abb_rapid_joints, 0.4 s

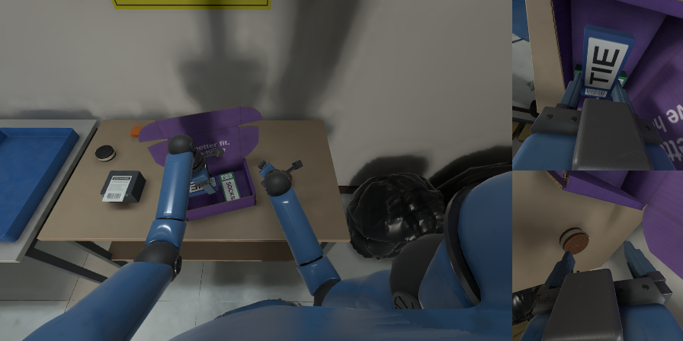R joints -7 -1 107 -16 -66 -110, 570 -214 121, 66 -18 -73, 69 52 50, 94. L joints -16 30 72 12 -99 108, 592 18 116, 0 -21 -98, 100 -1 0, 54. Torso joints 732. Base. Camera 101 -20 848, 56 -16 -81, -27 -96 0
T_ROB_R: MoveAbsJ [-6.8,-1.1,107.0,-16.2,-65.9,-110.1], vmax, fine, tool0;
T_ROB_R: g_MoveTo 93.8;
T_ROB_L: MoveAbsJ [-16.4,30.4,72.0,11.7,-98.7,108.0], vmax, fine, tool0;
T_ROB_L: g_MoveTo 53.8;
Set_torso [732.5];
Set_base [0.0,0.0,0.0];

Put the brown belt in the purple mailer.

T_ROB_R: MoveAbsJ [-3.0,-5.8,102.8,-19.3,-51.5,-138.9], vmax, fine, tool0;
T_ROB_L: MoveAbsJ [-16.4,30.5,72.0,11.7,-98.8,108.0], vmax, fine, tool0;
T_ROB_L: g_MoveTo 50.3;
Set_base [0.0,-0.1,0.0];
